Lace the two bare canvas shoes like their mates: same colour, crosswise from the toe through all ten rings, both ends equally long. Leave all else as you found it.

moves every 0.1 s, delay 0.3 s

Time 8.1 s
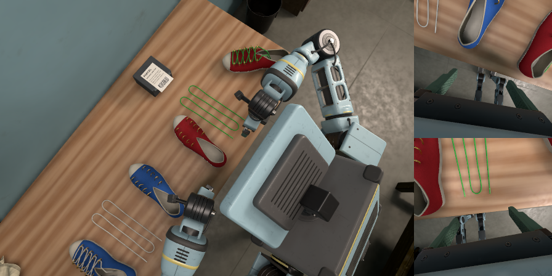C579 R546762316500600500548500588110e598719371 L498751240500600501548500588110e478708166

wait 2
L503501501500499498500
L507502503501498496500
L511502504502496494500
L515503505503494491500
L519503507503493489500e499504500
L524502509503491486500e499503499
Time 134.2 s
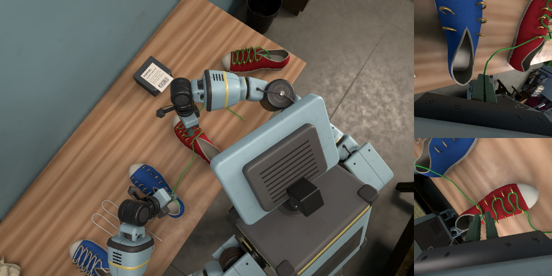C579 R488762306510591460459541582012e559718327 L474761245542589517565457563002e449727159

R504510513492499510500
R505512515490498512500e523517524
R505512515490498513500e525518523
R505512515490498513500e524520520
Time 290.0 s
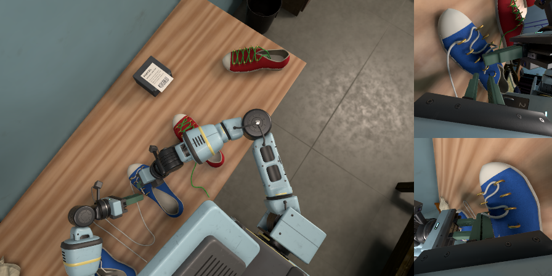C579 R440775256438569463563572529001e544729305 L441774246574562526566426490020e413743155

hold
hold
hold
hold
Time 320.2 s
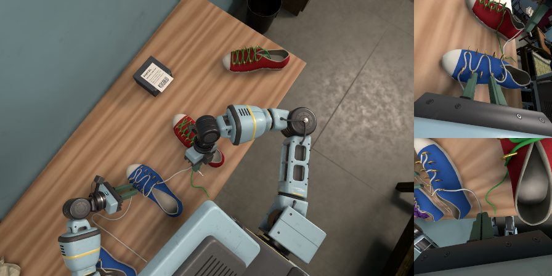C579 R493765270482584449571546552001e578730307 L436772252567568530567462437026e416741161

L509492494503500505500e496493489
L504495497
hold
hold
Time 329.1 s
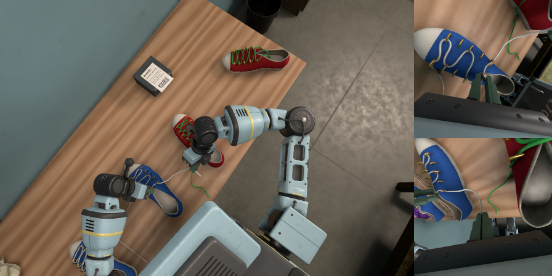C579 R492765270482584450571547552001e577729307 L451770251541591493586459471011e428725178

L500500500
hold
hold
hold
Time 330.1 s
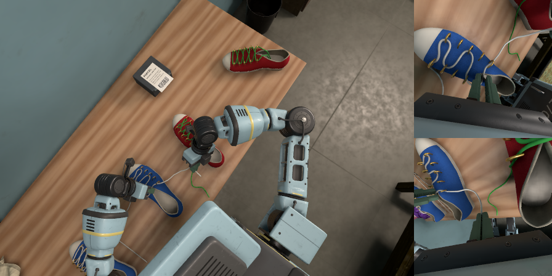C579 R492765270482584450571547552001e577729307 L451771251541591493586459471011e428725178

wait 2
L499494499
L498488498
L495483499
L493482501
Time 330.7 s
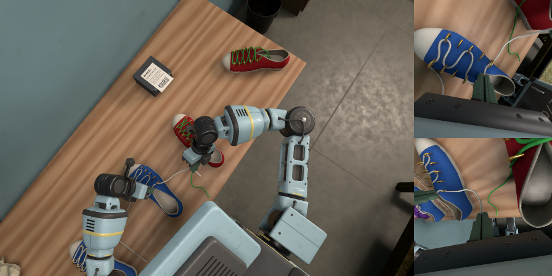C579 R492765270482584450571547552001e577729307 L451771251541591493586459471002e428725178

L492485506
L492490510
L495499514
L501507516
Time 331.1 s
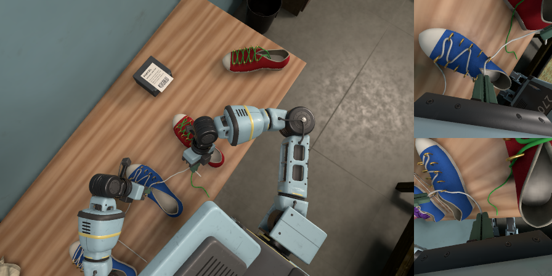C579 R492765270482584450571547552001e577729307 L449764251541591493587459471002e428722178

L507513512
L511515506
L510513502
L507509501500500500510
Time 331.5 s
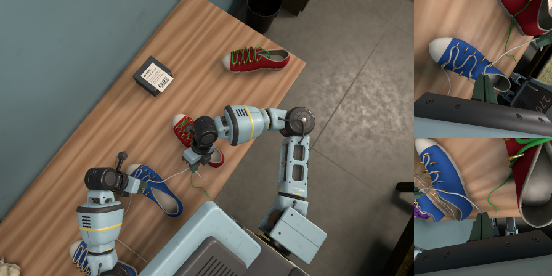C579 R492765270482584450571547552001e577729307 L448763257541591493586459471002e434722184

L503504501
hold
hold
hold
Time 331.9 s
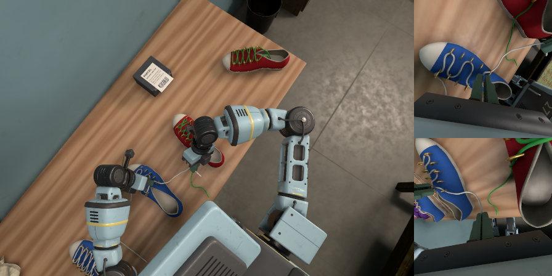C579 R492765270482584450571547552001e577729307 L451768258541591493586459471012e435725186

L499496500
L497492500
L494488501
L493486501
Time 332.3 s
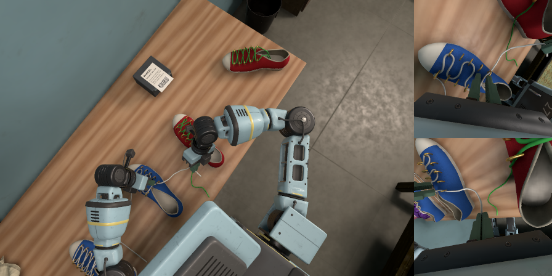C579 R492765270482584450571547552001e577729307 L452769259541591493586459471012e435725186

L495488501
L497493500
L499497500e501494500
hold
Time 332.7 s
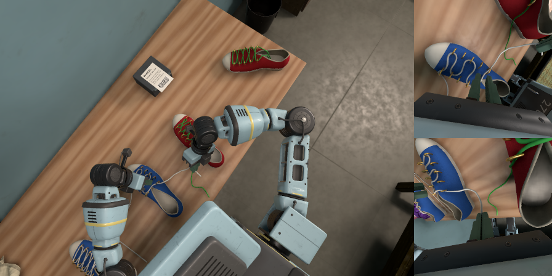C579 R492765270482584450571547552001e577729307 L450764259541591493586459471012e437723187

hold
hold
hold
Re499504501 L497502499502501499500
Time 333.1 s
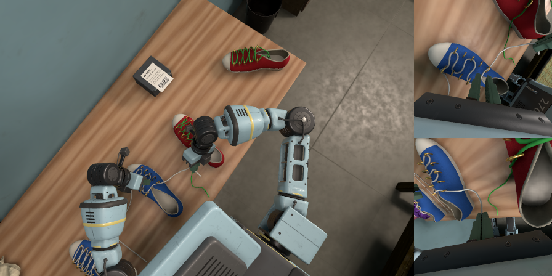C579 R492765270482584450571547552001e577729307 L449762259541591493587459471012e437720187

L495504498505501497500
L491507497509502494500
L488508496513504492500
L486513495514504491500
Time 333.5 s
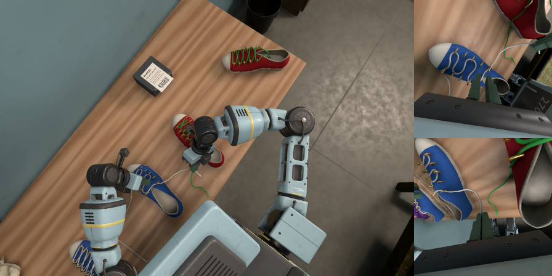C579 R492765270482584450572546552001e577729307 L448763259542591494586458469012e436722186

L485512495514504491500
L485512495514504491500e483518478
L486513495514504491500
L487512495513504492500
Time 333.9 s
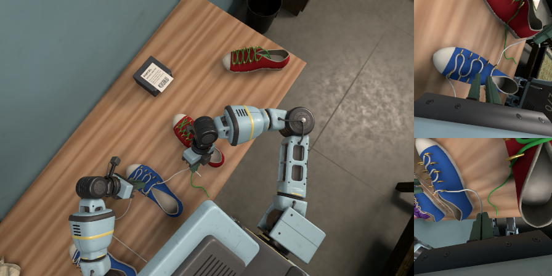C579 R492765270482584450571547552001e577730307 L443767257553585508578455457012e427729177

L489511496511504493500
L494509498508502495500
L500509500505501497500
L504508501503501498500
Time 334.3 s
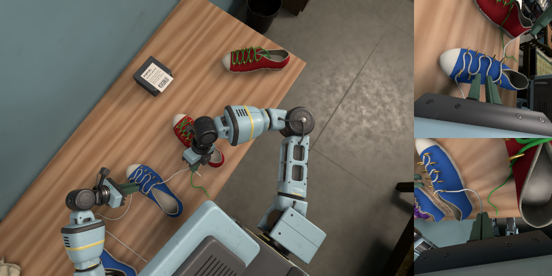C579 R492765270482584450571547552001e577729307 L437772255564574521569456443012e420737169

L505507502
L504504501
hold
hold
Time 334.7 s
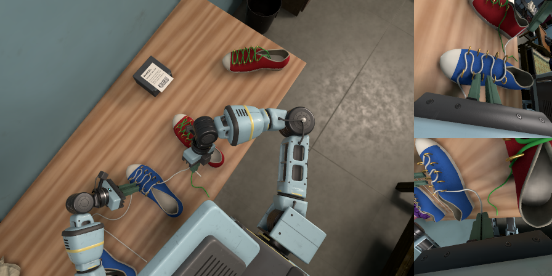C579 R492765270482584450571547552001e577729307 L437776255568569525566457438012e419743166

L499500500500500500488
hold
hold
hold
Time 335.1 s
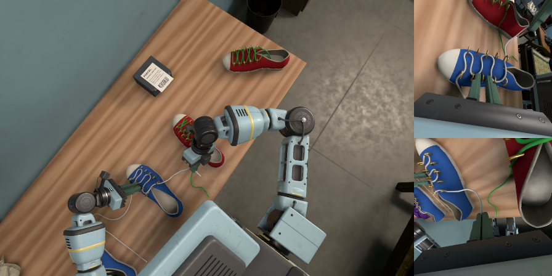C579 R492765270482584450571547552001e577729307 L438777255568569525566457438011e419743166

R501500500
R508498503501499500500
R516496506502497501500
R525494509503496501500
R531493511504495501500
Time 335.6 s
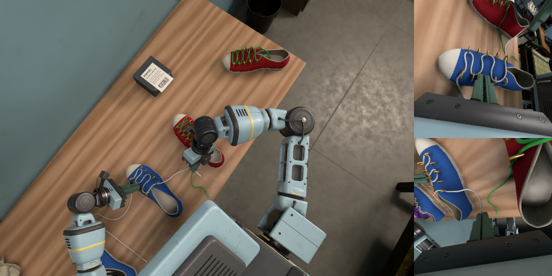C579 R492765270482584450571547552001e577729307 L438777255568569525566457438003e420743167

R534492512504495501500
R534492513504495501500
R533493512504494501500
R530493510504495501500
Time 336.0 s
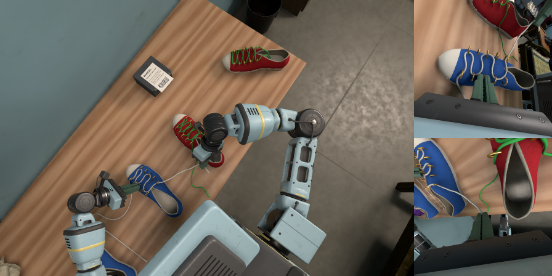C579 R502763273483586452567545558001e586729305 L437777255568569525566457438003e420743167

R522495507502496500500
R514497505501498500500
R506499503501499499500
hold
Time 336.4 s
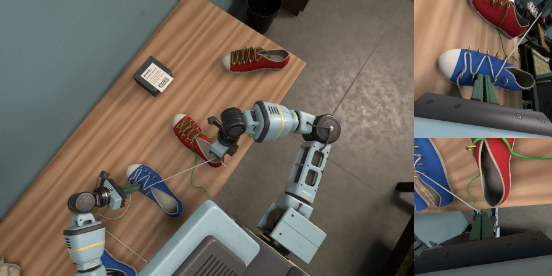C579 R515760278485588456562544565001e599729301 L438777255568569525566457438003e420743167

R500500500
L500500500500500501500
hold
hold
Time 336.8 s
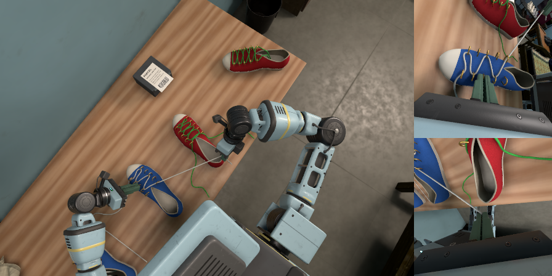C579 R520759280486589457560542568001e601729300 L438777255568569525566457439003e420743167

R496501494500500501500
R491503487
R484505476501500502500
R478506466501500503500 L500500500500500500510
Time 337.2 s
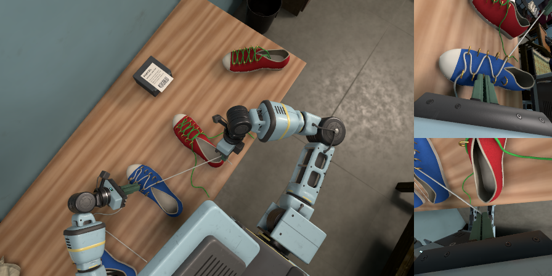C579 R520759280486589457560542568001e601729300 L438777255568569524566457439003e420743167

R474507461501500504500 L500500500500500500509
R473508460501500504500e471497510 L499499500
R474509460501500503500e468496510 L494494498
R474511460501501504500e463498508 L490490495500499500540
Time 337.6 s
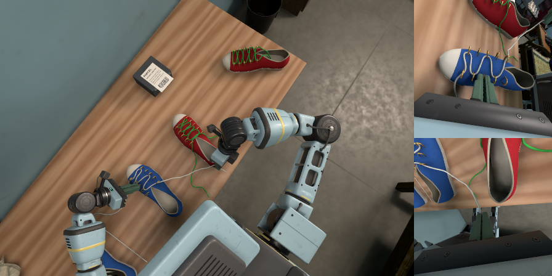C579 R515760272484589458559543568001e596729302 L438777255568569524566457439003e420743167

R474516462501501504500e461501507 L491489488497494502540
R476522464501500504500e460504505 L495491480494489503540
R479528466501500503500 L499494476492487504530
R481531469500500503500 L503497476491486504500e485488467
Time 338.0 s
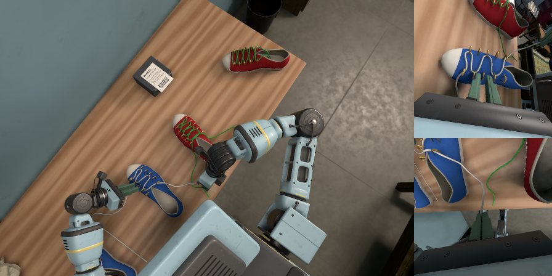C579 R502765252479589460557544569001e582728306 L435774254568569525567457439018e419742166

R483531474500500503500 L504498477491485504500
R486529478501500503500 L504499476491485504500
R489525483 L504498476492485504500
R492521488 L504498477492485505500
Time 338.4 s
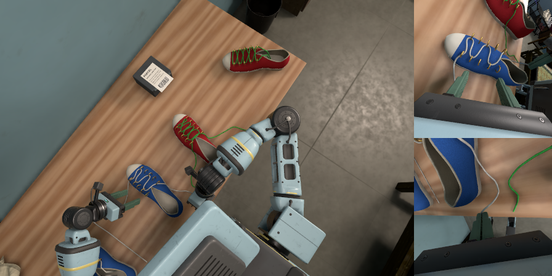C579 R493777237475589462555546570001e564732308 L435772244558576529579456458062e412738152

R495516493 L504498477491485504500
R496510496500500500515 L504498476491485504500
R498505498 L503498476491485504500
L503498476491485504500
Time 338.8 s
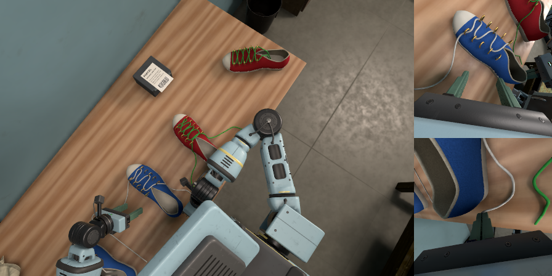C579 R487788230473589462554546570001e553738307 L436771234545584531589458484062e408732140

L504498477491485504500e500481485
L504498477491485505500e501481488
L504498477491485505500
L503499476491485504500
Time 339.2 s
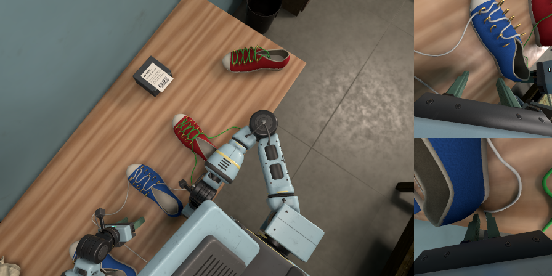C579 R486791229473589462554546570016e552740307 L438770223532591528593464511062e407727131

L503498476491485504500
L503498476491485504500
L504498477491486504500
L504498476491486504500
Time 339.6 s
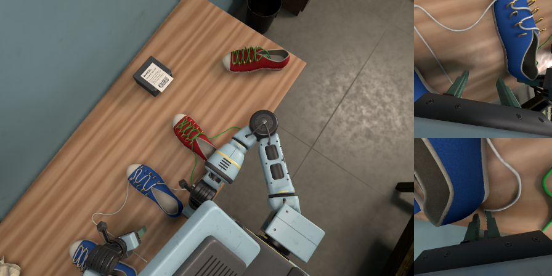C579 R486791229473589462554546570016e552740307 L439770213519596522589474537062e408719126

L504498476491485505500e503486495
L503498478492485504500e504486497
R500500500 L503498481493488503500
L502499485494490503500
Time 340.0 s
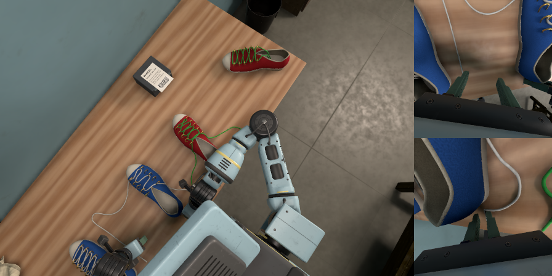C579 R486791229473589462554546570016e552740307 L441769202508599512580486559062e408715123

L502500489495493502500
L501499493497496501500
L501500497
hold
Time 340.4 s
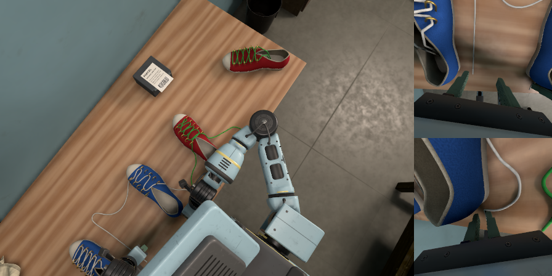C579 R486791229473589462554546570016e552740307 L442768194502600503568497573062e410710122

L500500500500500500500
hold
L500501500500500500497
L500506501
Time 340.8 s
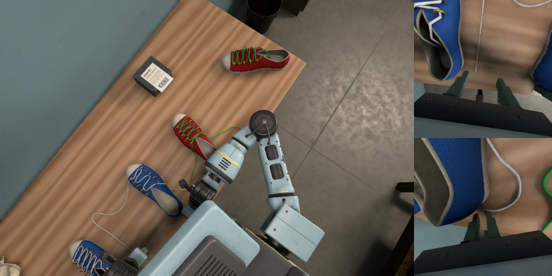C579 R486791229473589462554546570016e552740307 L442768191500600499564501577062e410709122

L499513501500499500500
L499521501500498500500
L499527501500497500500
L498529501500497500500
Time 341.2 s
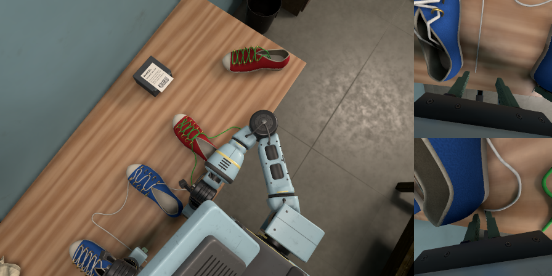C579 R486791229473589462554546570016e552740307 L442770192500600499564501577059e410710122

L498528501500497500500e498512505
L499527501500497500500e498510504
L499525502500497500500
L499518501500498500500
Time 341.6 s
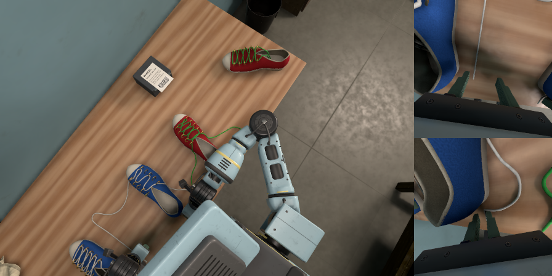C579 R486791229473589462554546570016e552740307 L442782192500600499560501580059e408716123

L499510500
L500505500
hold
hold
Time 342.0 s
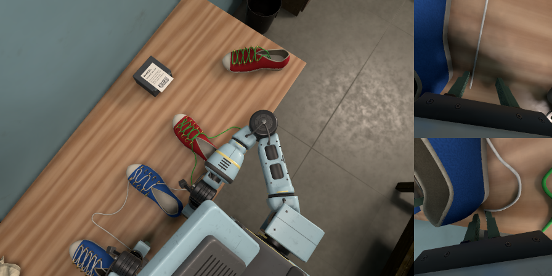C579 R486791229473589462554546570016e552740307 L441791193500600499558501582059e407720125

hold
L500501500
L500503500
L500504500
L500504500
L500505500
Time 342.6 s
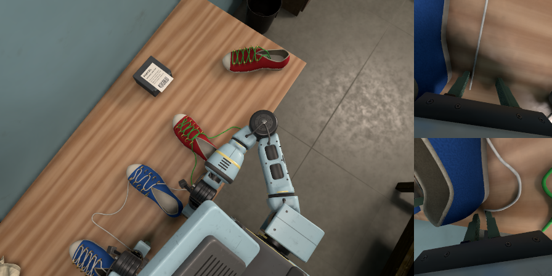C579 R486791229473589462554546570016e552740307 L441792193500600499558501582059e407721125

L500500500
hold
hold
hold
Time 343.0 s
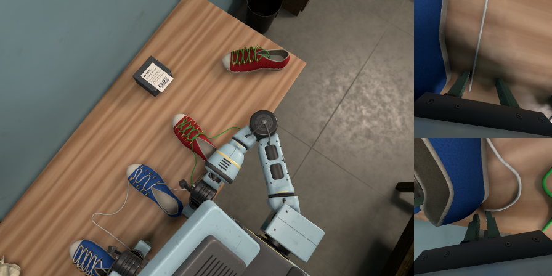C579 R486791229473589462554546570016e552740307 L441793193500600499558501582059e407722125

hold
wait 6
L500500500500500500460
L500500500500500500460
L500500500500500500462
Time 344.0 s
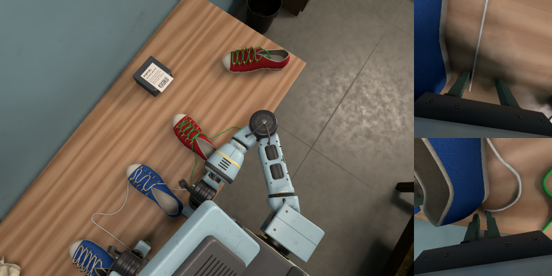C579 R486791229473589462554546570016e552740307 L441793193500600499558501582059e407722125

hold
hold
hold
hold
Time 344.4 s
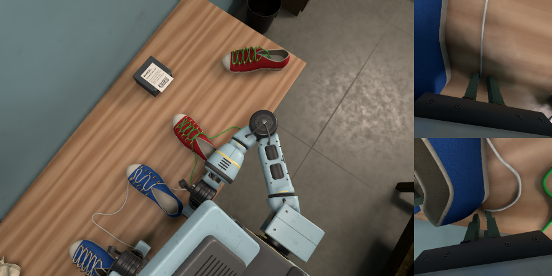C579 R486791229473589462554546570016e552740307 L441793193500600499558501582013e407722125

hold
hold
hold
hold
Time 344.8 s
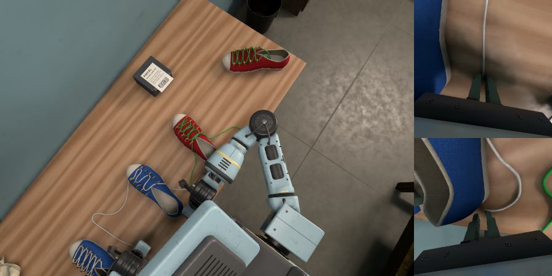C579 R486791229473589462554546570016e552740307 L441793193500600499558501582011e407722125

L499500500500500500489
hold
hold
hold
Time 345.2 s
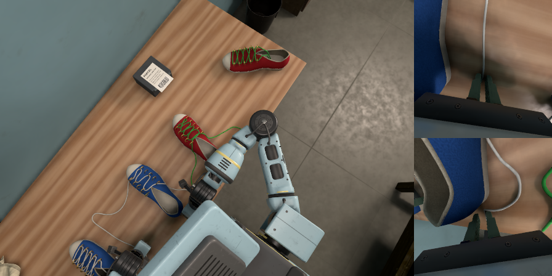C579 R486791229473589462554546570016e552740307 L441793193500600499558501582010e407722125

hold
hold
R501495501 L500492501
R501488502 L502484504
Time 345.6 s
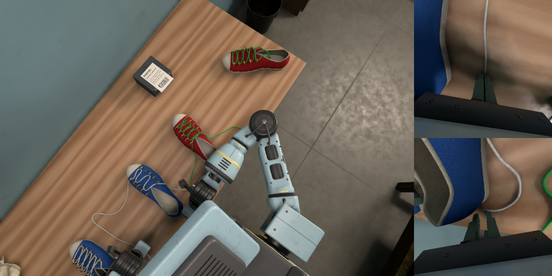C579 R486791229473589462554546570016e552740307 L441793193500600499558501582001e407722125

R502478503 L509480517501500500500
R502470505 L515480531503500500500
R500465510500498501500 L518481540503499499500e507488538
R496466515499496503500 L517482543503499499500
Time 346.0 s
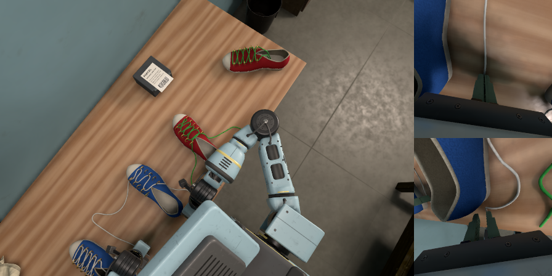C579 R487787229473589462554546571016e552739307 L442788194500600500558500582001e407720126

R489477522498492505500 L506484545504500500500
R482490527498489507510 L493489545505500499500
R479498529498488508500e511506501 L479493543506500499500
R479502529498488508500e506506500 L468496539506500499500
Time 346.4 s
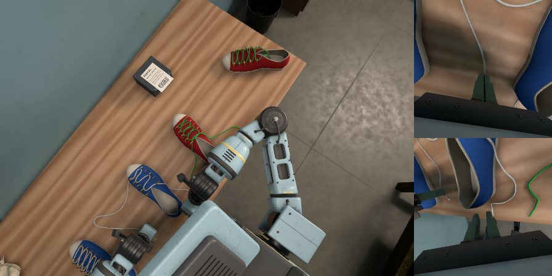C579 R486774233472588461551548572016e556732308 L448781210501600503557497582001e410715141

R479503529498488508500 L464498536505500499500
R479503529498488509500 L464499536505500500500
R478502528499488509500 L464498536505500500500e505505516
R479502528499488508500e494505500 L464498536506500500500e507505519
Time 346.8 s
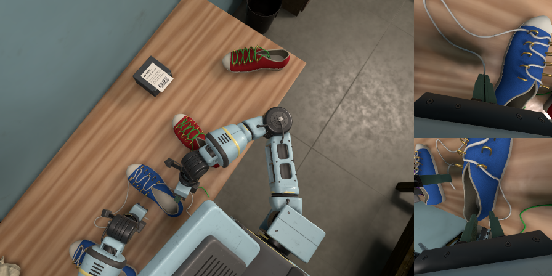C579 R477772247471582452529556578026e561734308 L439777230503599512557489582001e412717150

R479502528498488508500e489507499 L466496538506500500500e511508523
R479502528498488509500 L473496540506500500500e513508529
R479503529499488508500 L490493544505499500500e520503533
R479502528499489508500 L508490545505499500500
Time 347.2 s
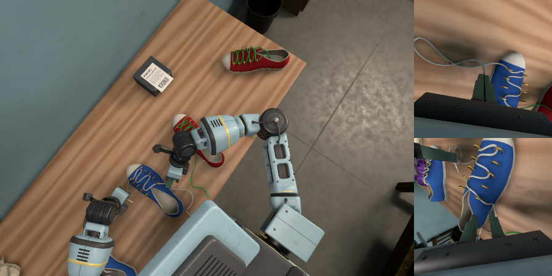C579 R467772260470577444507561579026e558738308 L423776247504598519557482580001e415720158

R480502526498489508500 L524490541505500500500
R483506522499490507500 L533497533504500500500
R485507510500494505500 L532497526504500500500
R489511498500497503500 L527500518
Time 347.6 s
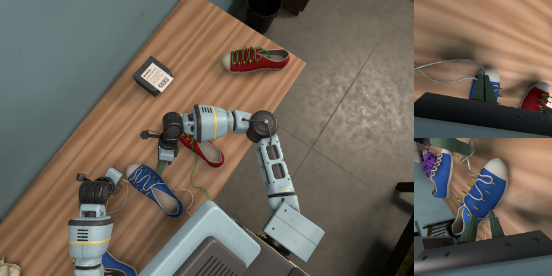C579 R458773272472571436485563576026e550741306 L422772266505596526556476579001e423722172

R493510494 L516504509
R497506495 L506508503501500500500
R499503497500500500500
hold
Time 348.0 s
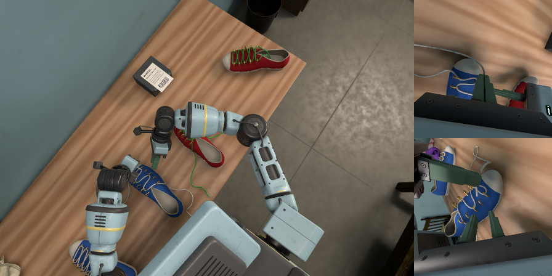C579 R452776275473569432474562574026e543745304 L435772276505595530556472578001e431723182

L500500500
hold
hold
hold
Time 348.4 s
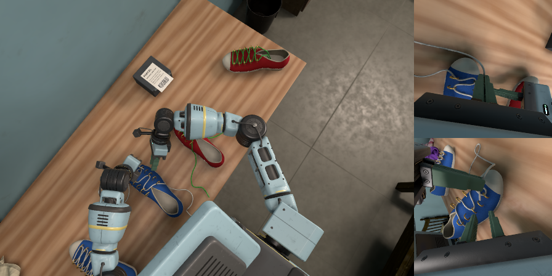C579 R452778274473569432474562574026e542746303 L435774276505595531556472578001e431724182

R499500499500500500494 L500502499499500497500
L501504498498499495500
R499501499 L501505498498499493500
L502505498498500493500
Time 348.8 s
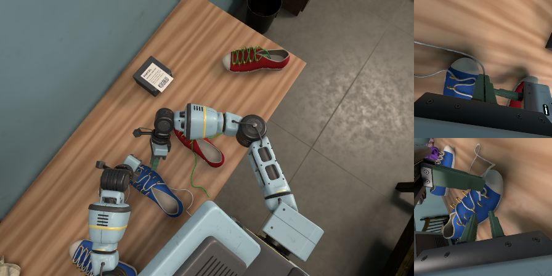C579 R452778274473569432474562574026e542746303 L435774276505595531556472578001e431724182

R500501499501499499500 L504506496498499495500
R500502499 L507505495499498498500
R499502498 L505503496499495500500
R499502498 L503502497498492502500
